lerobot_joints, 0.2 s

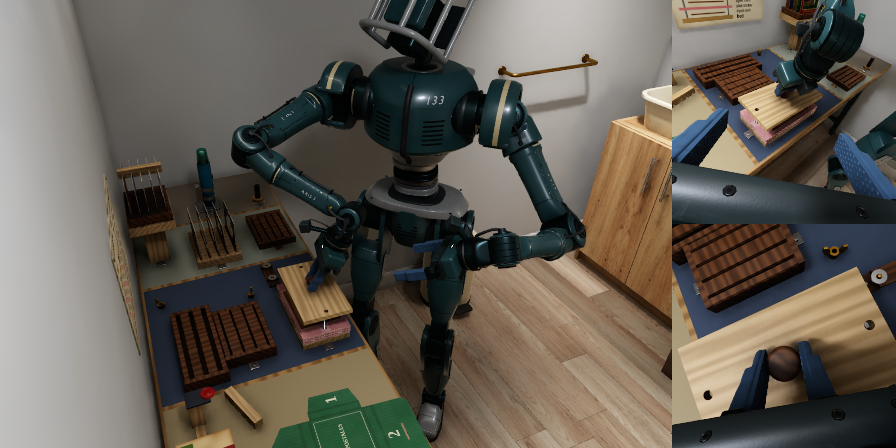R joints 82 23 -113 107 59 -92 -30, 415 -144 118, 25 -41 -88, -85 -53 0, 31. L joints 27 37 -22 103 -77 79 -63, 433 106 264, -4 -91 -42, -100 7 -5, 110. Torso joints 494. Base. Camera 1362 322 980, -77 -32 -55, -38 92 -1
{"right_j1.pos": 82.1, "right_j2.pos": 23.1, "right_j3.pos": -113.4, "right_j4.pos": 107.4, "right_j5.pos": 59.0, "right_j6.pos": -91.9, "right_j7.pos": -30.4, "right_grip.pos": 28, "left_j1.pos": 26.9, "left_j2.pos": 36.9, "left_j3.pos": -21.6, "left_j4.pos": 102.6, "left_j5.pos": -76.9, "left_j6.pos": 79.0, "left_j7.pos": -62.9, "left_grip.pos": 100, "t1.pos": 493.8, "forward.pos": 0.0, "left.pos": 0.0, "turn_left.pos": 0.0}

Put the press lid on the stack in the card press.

{"right_j1.pos": 81.8, "right_j2.pos": 23.3, "right_j3.pos": -113.6, "right_j4.pos": 107.2, "right_j5.pos": 58.5, "right_j6.pos": -91.4, "right_j7.pos": -30.5, "right_grip.pos": 0, "left_j1.pos": 26.9, "left_j2.pos": 37.0, "left_j3.pos": -21.6, "left_j4.pos": 102.6, "left_j5.pos": -76.9, "left_j6.pos": 79.0, "left_j7.pos": -62.9, "left_grip.pos": 100, "t1.pos": 493.9, "forward.pos": 0.0, "left.pos": 0.1, "turn_left.pos": 0.0}
